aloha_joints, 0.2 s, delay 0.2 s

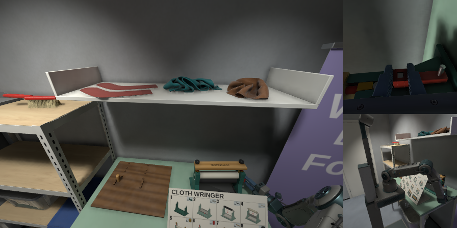R joints 56 68 14 96 -85 -75 -76, 607 -243 100, 86 50 -1, -1 0 -100, 23. Torso joints 613. Base. Camera 16 158 808, 90 10 -42, 11 -99 0
[0.975, 1.191, 0.245, 1.682, -1.478, -1.304, -1.321, 0.21, 0.613, 0.000, 0.000, 0.000]

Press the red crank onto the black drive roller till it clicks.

[0.974, 1.190, 0.244, 1.681, -1.482, -1.305, -1.318, 0.00, 0.613, 0.000, 0.000, -0.001]
